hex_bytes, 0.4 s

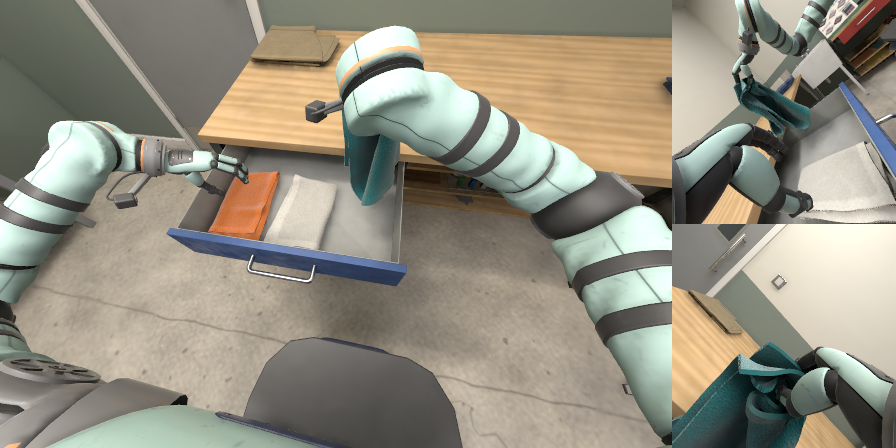R 57 232 379, 9 88 47, 17 -47 86, 3, tips 14 45 98, 15 61 105, 2 59 106. L -240 361 302, 33 94 9, -91 34 -25, 53, tips 13 -6 105, 18 -72 105, 4 -72 105. Base. Head 12 46. Camera 1233, -4 87 49, 100 5 0

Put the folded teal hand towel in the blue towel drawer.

71B8127F9800800800FFF800800800800800800800800800800800800800800800565800800800800800800800800800800800800800800
